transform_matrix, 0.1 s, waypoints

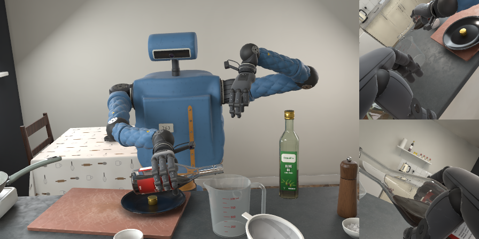R 811 25 1046, 65 17 -74, 76 -9 64, 42, tips 17 10 122, 26 74 124, 6 64 124, -14 68 121. L 439 242 1169, 0 0 -100, -94 35 0, 62, tips 16 -7 124, 27 -86 125, 6 -86 125, -13 -40 67. Camera 1842 123 1484, -97 -6 -23, -5 100 -6
right matrix: -0.042 0.762 0.646 0.811 0.981 -0.092 0.172 0.025 0.191 0.641 -0.743 1.046; gripper: 0.042; thumb: 0.017 0.010 0.122; index: 0.026 0.074 0.124; middle: 0.006 0.064 0.124; ring: -0.014 0.068 0.121
left matrix: -0.345 -0.939 0.001 0.439 -0.939 0.345 -0.005 0.242 0.004 -0.002 -1.000 1.169; gripper: 0.062; thumb: 0.016 -0.007 0.124; index: 0.027 -0.086 0.125; middle: 0.006 -0.086 0.125; ring: -0.013 -0.040 0.067

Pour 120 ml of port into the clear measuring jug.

right matrix: -0.042 0.764 0.644 0.809 0.982 -0.089 0.169 0.024 0.186 0.639 -0.746 1.048; gripper: 0.027; thumb: 0.018 0.036 0.120; index: 0.027 0.061 0.122; middle: 0.006 0.061 0.123; ring: -0.015 0.064 0.119
left matrix: -0.336 -0.942 0.002 0.439 -0.942 0.336 -0.003 0.242 0.002 -0.003 -1.000 1.169; ring: -0.013 -0.040 0.066
